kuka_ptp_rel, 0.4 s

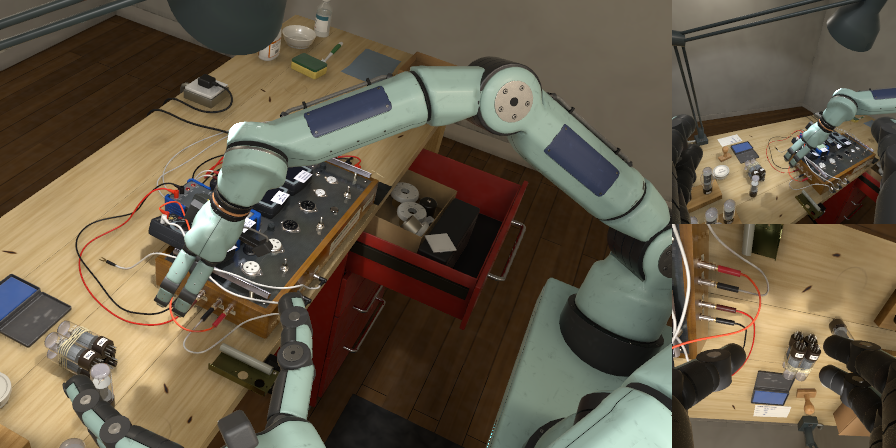R joints -32 61 6 62 -48 61 -68, 700 180 208, 31 15 -94, -20 98 9, 69, tips 0 -47 177, 15 45 178, -15 45 178. L joints 2 1 -59 96 32 115 -48, 459 514 548, 77 -62 -13, -58 -78 24, 152, tips 0 92 177, 15 -91 178, -15 -91 178. Torso joints 518. Camera 257 818 1017, 24 -72 -65, -89 -43 14

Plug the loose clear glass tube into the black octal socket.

R: PTP_REL {A1 -4.74, A2 10.54, A3 -0.39, A4 -8.62, A5 -4.04, A6 -7.83, A7 -0.87}
R: GRIP(69.3)
L: PTP_REL {A1 -0.05, A2 -0.07, A3 0.03, A4 0.04, A5 0.02, A6 -0.13, A7 0.09}
